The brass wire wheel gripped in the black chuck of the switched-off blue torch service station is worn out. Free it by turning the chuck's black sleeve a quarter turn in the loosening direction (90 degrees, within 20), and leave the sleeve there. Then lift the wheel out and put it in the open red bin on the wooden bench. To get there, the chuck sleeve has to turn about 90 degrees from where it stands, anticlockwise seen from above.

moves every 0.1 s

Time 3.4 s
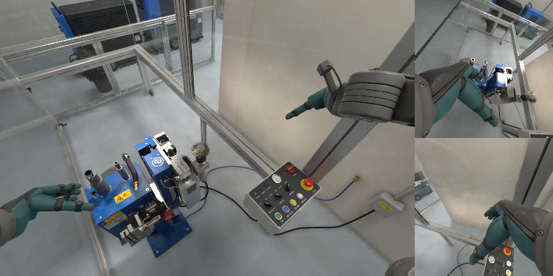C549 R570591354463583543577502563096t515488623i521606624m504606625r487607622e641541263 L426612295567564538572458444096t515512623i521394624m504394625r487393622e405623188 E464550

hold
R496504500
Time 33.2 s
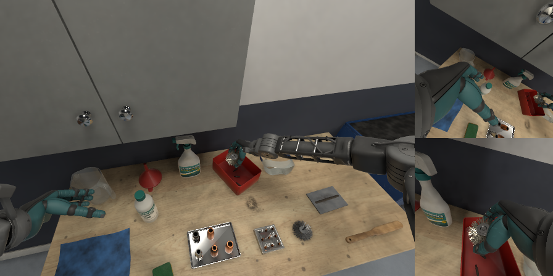C545 R533674384467594494481500598069t515506624i521590625m504591625r488584622e610583308 L433613301570564531566458438096t515512623i521394624m504394625r487393622e401624196 E469546

R497531506502500488500
R498535505502500490500
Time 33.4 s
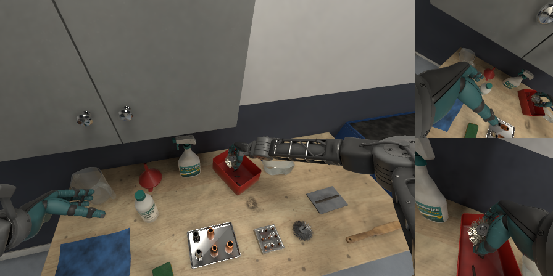C545 R533679385473596495481500598069t515506625i521590625m504591625r488584622e606586310 L432613301570564531566458438096t515512623i521394624m504394625r487393622e401624196 E469546

R499535502502500493500
R499532500501500495500
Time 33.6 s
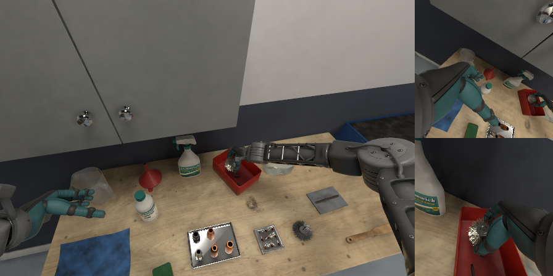C545 R533688385481598496481500598069t515506624i521590625m504591625r488584622e601590311 L432613301570564531566458438096t515512623i521394624m504394625r487393622e401624196 E469546

R499526500501500496500e484511504
R500520500501500497500
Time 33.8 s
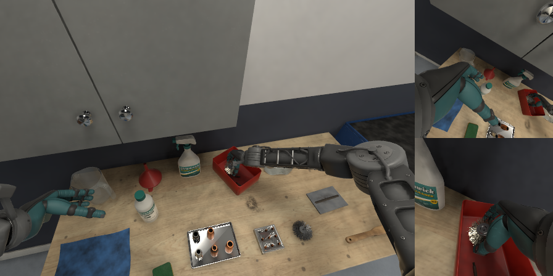C545 R533693385483599496481500598069t515506625i521590625m504591625r488584622e598592312 L432613301570564531566458438096t515512623i521394624m504394625r487393622e401624196 E469546

R500515501
R501513500500501498500
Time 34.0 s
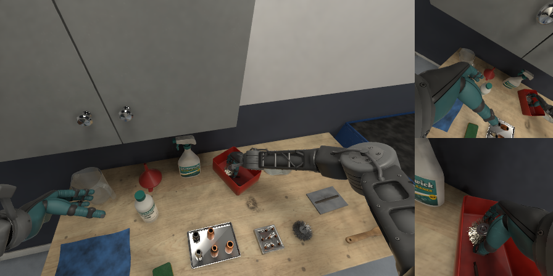C545 R533698386485599497480500598069t515506625i521590625m504591625r488584622e596594313 L432613301570564531566458438096t515512623i521394624m504394625r487393622e401624196 E469546

R500507500
hold
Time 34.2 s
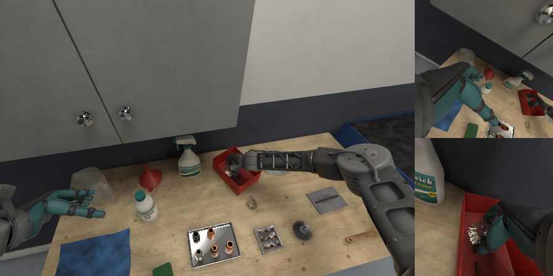C545 R533700386486599497481500598069t515506625i522590625m504591625r488584622e595595313 L432613301570564531566458438096t515512623i521394624m504394625r487393622e401624196 E469546

hold
Ri498485500m501496500
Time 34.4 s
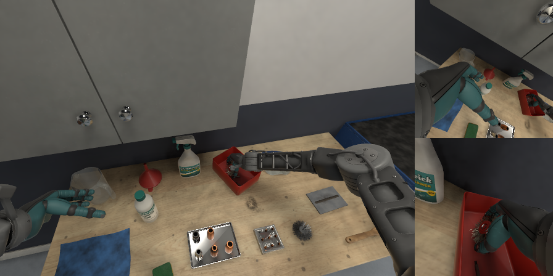C545 R533700386487599497481500598059t514512624i522589625m504583625r488584622e595595313 L433613301570564531566458438096t515512623i521394624m504394625r487393622e401624196 E469546

Rt502520498i498480499m501496500r500496500
hold
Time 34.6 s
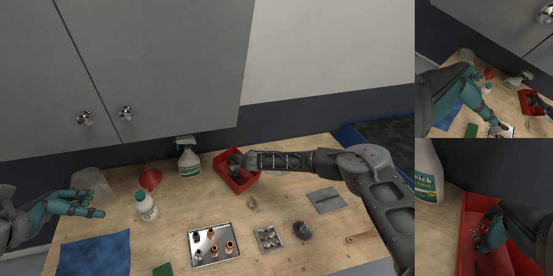C545 R533700386487599497481500598059t514512624i521589625m504583625r488583622e595595313 L432613301570564531566458438096t515512623i521394624m504394625r487393622e401624196 E469546

Rt501510499i499490500m500498500r500499500
Rt500501500i500501500m500501500r500503500
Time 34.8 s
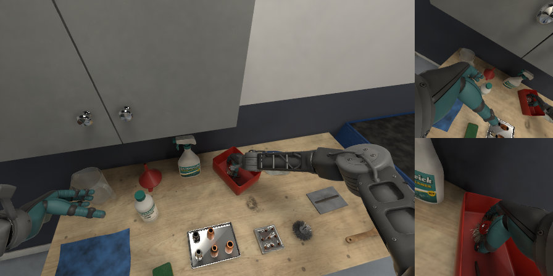C545 R533700385487599497481500598059t514511624i521588625m505582625r488581622e595595313 L432613301570564531566458438096t515512623i521394624m504394625r487393622e401624196 E469546

Rt500498500i500503500m500504500r500506500
Rt500497500i500505500m500506500r500507500
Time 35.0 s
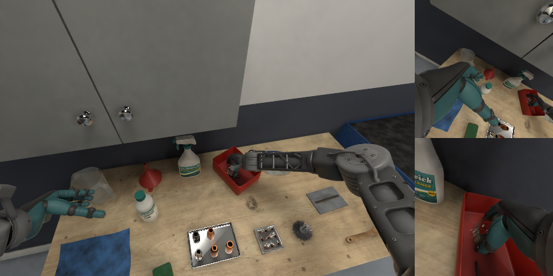C545 R533700385486599497481500598062t514510624i521590625m504583625r488584622e595595313 L432613301570564531566458438096t515512623i521394624m504394625r487393622e401624196 E469546

Rt500488500i500510500m500513500r500512500
Rt501485500i500508501m500513500r500511500
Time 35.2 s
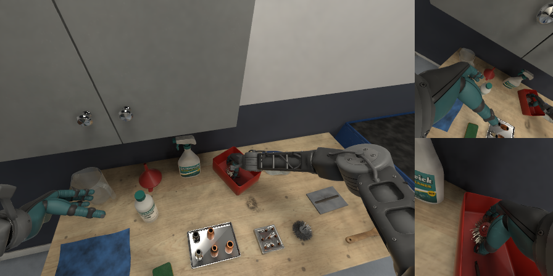C545 R533700386486599497481500598072t514506624i521595625m504589625r488590622e595595313 L432613301570564531566458438096t515512623i521394624m504394625r487393622e401624196 E469546

Rt501489500i500506500m500509500
Rt501497500i500497500m500502500
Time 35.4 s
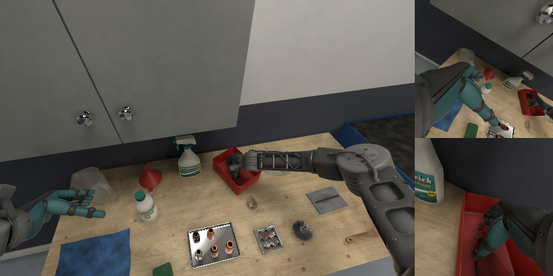C545 R533700386486599497481500598089t514495624i521601626m504597625r488596622e595595313 L432613301570564531566458438096t515512623i521394624m504394625r487393622e401624196 E469546

R500495499500500501500i500495500
R500487499500500502500t500502500i500499499
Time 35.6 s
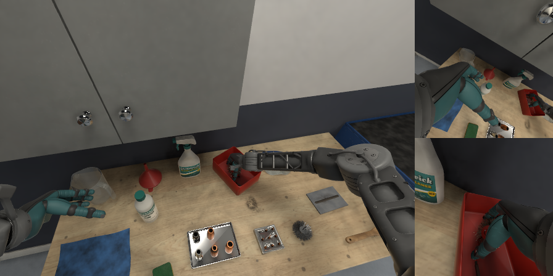C545 R533699385486599497481500598085t515496625i521594627m504597625r488597622e595595313 L432613301570564531566458438096t515512623i521394624m504394625r487393622e401624196 E469546

R501477499500500503500i500503498
R501469499499499504500i500504498
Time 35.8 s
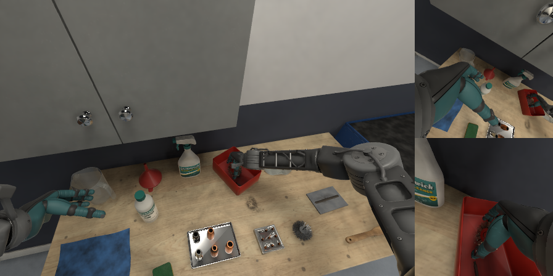C545 R533695385484599497481500598083t515497625i521593628m504597625r488597622e598593312 L432613301570564531566458438096t515512623i521394624m504394625r487393622e401624196 E469546

R503462495498499506500i500504498
R505457488498500509500i500504498e530477490
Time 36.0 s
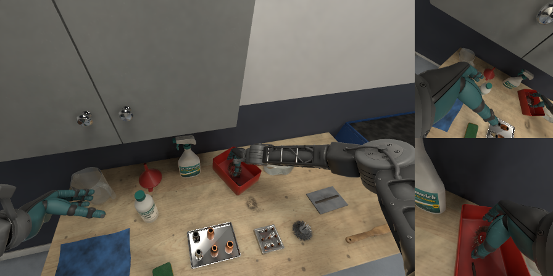C545 R533687384480598496480500598083t515497625i521593628m504597625r488597622e603589311 L432613301570564531566458438096t515512623i521394624m504394625r487393622e401624196 E469546

R508458477497500513500i500504498e541480481
R511464465497500516500i500504498e548486472
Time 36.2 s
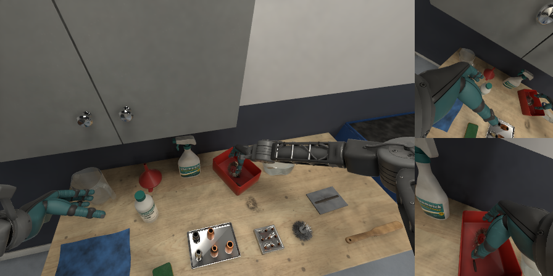C545 R534677380471596495481499598083t515497625i521592628m504597625r488597622e611584307 L432613301570564531566458438096t515512623i521394624m504394625r487393622e401624196 E469546

R514472457496500517500i500504498
R514477457496500518500i500504498
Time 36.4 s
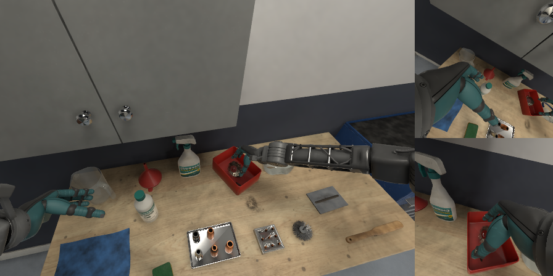C545 R537670371460591493481499598083t515497625i521592628m504597625r488597622e622582300 L432613301570564531566458438096t515512623i521394624m504394625r487393622e401624196 E469546

R512482461496500516500i500505498
R510486467497500513500i501505497
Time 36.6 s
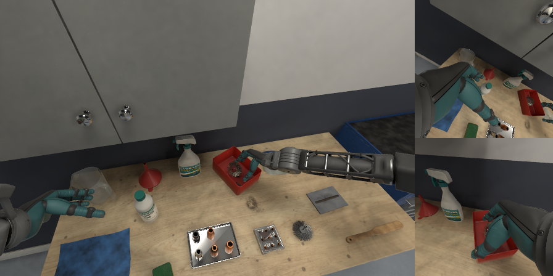C545 R539666362449586491481500598083t515497625i520592628m504597625r488597622e630582292 L432613301570564531566458438096t515512623i521394624m504394625r487393622e401624196 E469546

R506490478498499509500
R502496490
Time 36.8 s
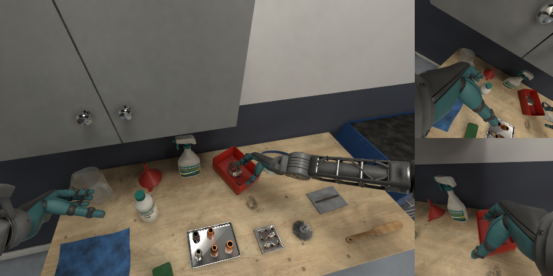C545 R541663357443582489481500598084t515497625i521595626m504597625r488597622e634581288 L433613301570564531566458438096t515512623i521394624m504394625r487393622e401624196 E469546

hold
hold
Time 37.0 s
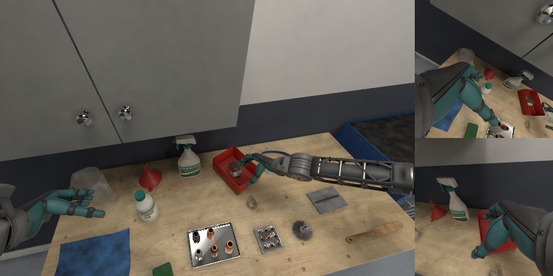C545 R540663357443581489481500598085t515497625i521597625m504597625r488597622e634581287 L432613301570564531566458438096t515512623i521394624m504394625r487393622e401624196 E469546

hold
hold
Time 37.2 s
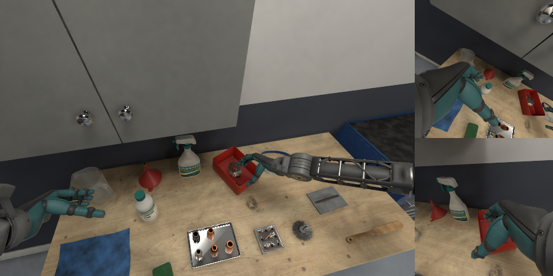C545 R540663356443581489480500598085t515497625i521597625m504597625r488597622e634581287 L432613301570564531566458438096t515512623i521394624m504394625r487393622e401624196 E469546

hold
hold
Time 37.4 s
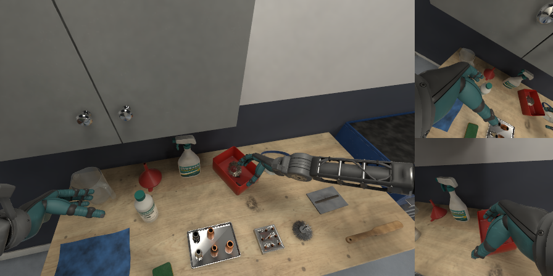C545 R540663357443581489480500598085t515497625i521597625m504597625r488597622e634581287 L432613301570564531566458438096t515512623i521394624m504394625r487393622e401624196 E469546

hold
hold
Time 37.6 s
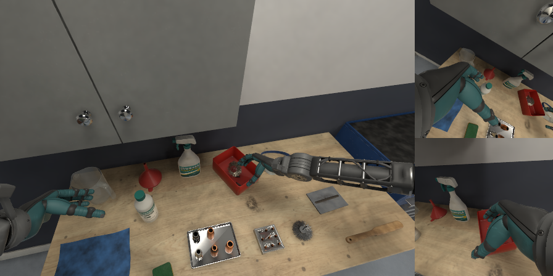C545 R540663357443581489480500598085t515497625i521597625m504597625r488597622e634581287 L432613301570564531566458438096t515512623i521394624m504394625r487393622e401624196 E469546

hold
hold
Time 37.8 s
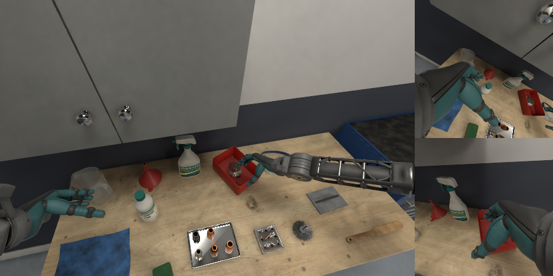C545 R540663357443581489480500598085t515497625i521597625m504597625r488597622e634581287 L432613301570564531566458438096t515512623i521394624m504394625r487393622e401624196 E469546

done
